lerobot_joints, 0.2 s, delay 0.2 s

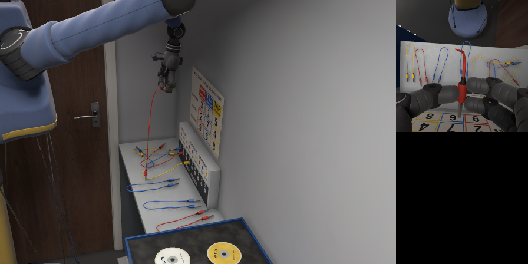R joints 123 37 -117 119 -73 28 89, 628 -172 509, -14 3 -99, 17 98 0, 7, tips 0 -15 158, 15 14 159, -15 14 160. Torso joints 946. Base. Camera -64 -1661 1144, 45 77 -45, 88 -48 6
{"j1.pos": 122.9, "j2.pos": 37.4, "j3.pos": -116.8, "j4.pos": 119.1, "j5.pos": -72.8, "j6.pos": 27.5, "j7.pos": 88.5, "grip.pos": 4, "thumb_x.pos": 0.0, "thumb_y.pos": -15.2, "thumb_z.pos": 157.8, "index_x.pos": 15.2, "index_y.pos": 14.4, "index_z.pos": 159.5, "middle_x.pos": -15.2, "middle_y.pos": 13.5, "middle_z.pos": 159.6, "t1.pos": 945.5, "forward.pos": 0.0, "left.pos": 0.0, "turn_left.pos": 0.0}

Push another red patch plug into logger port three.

{"j1.pos": 122.9, "j2.pos": 37.4, "j3.pos": -116.8, "j4.pos": 119.1, "j5.pos": -72.8, "j6.pos": 27.5, "j7.pos": 88.5, "grip.pos": 0, "thumb_x.pos": 0.0, "thumb_y.pos": -7.4, "thumb_z.pos": 153.1, "index_x.pos": 15.2, "index_y.pos": 8.6, "index_z.pos": 156.3, "middle_x.pos": -15.2, "middle_y.pos": 6.9, "middle_z.pos": 156.6, "t1.pos": 945.6, "forward.pos": 0.0, "left.pos": 0.1, "turn_left.pos": 0.0}
